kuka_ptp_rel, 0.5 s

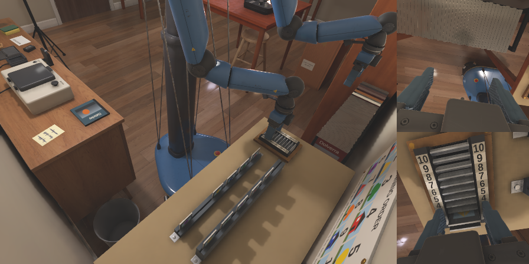R joints -34 8 81 0 -89 34, 415 14 47, 0 0 -100, 0 -100 0, 62. L joints 19 21 91 0 -112 -19, 528 367 205, 0 0 -100, 0 -100 0, 94. Torso joints 803. Base. Camera 626 -699 739, -44 52 -73, 72 69 5

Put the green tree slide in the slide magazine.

R: PTP_REL {A1 1.89, A2 -1.57, A3 8.68, A4 0.00, A5 -7.12, A6 -1.85}
